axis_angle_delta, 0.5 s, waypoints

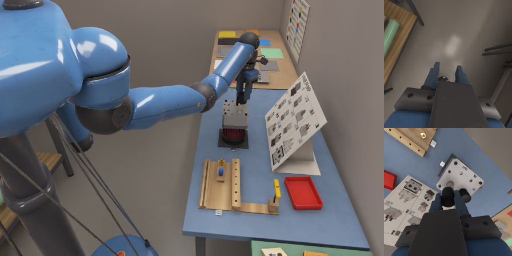R 706 -44 1079, 1 2 -100, -1 100 2, 32. L 243 522 1003, 21 39 -90, 88 -47 0, 41. Base. Camera -71 -723 1650, 48 65 -59, 79 -61 -3

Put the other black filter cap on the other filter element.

right position: 0.1 1.0 -0.7; rotation: -0.45 0.19 0.87 2.3; gripper: 0.0
left position: 0.0 -0.1 0.0
base: 0.0 0.0 0.0
